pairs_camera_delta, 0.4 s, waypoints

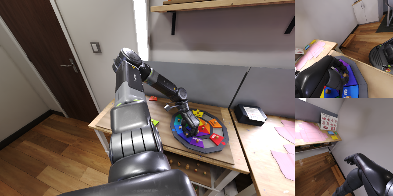R 365 251 -326, 6 81 59, 98 -16 12, 96, tips 15 -12 123, 21 106 124, 4 106 125, -13 107 122, -28 104 102. L 218 198 607, 0 86 52, -65 -39 66, 5, tips 15 -36 124, 24 -56 126, 7 -56 125, -9 -41 63, -21 -39 57. Base. Head 79 36. Camera 581, -5 -81 -59

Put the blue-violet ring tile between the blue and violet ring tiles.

R: position x=+0 y=+0 z=+0 rotation rx=+0.0 ry=-0.2 rz=+0.2 | L: position x=-2 y=+3 z=+1 rotation rx=+3.0 ry=+2.0 rz=-3.0 grip=-5 thumb thumb_x=+0 thumb_y=-3 thumb_z=-1 index index_x=-1 index_y=+2 index_z=+0 middle middle_x=+0 middle_y=+2 middle_z=-1 ring ring_x=+0 ring_y=+0 ring_z=+0 little little_x=+0 little_y=+0 little_z=+0 | base forward=+0 left=+0 turn_left=+0.0
